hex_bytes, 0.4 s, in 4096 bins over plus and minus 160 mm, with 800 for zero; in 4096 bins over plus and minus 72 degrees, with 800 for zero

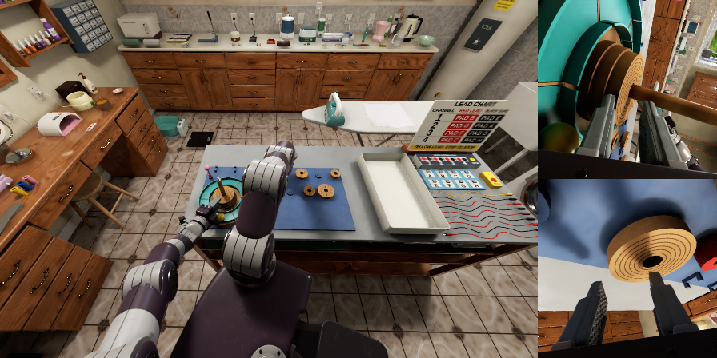R -16 784 699, -48 79 38, -71 -10 -70, 46. L -236 751 443, 28 35 90, 10 -94 33, 28. Base. Head -69 52. Camera 850, 0 79 61, 100 0 0

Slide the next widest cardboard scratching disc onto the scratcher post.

80A7F48098017F98058177F19DC64A75C8067F4AB4800800800800800
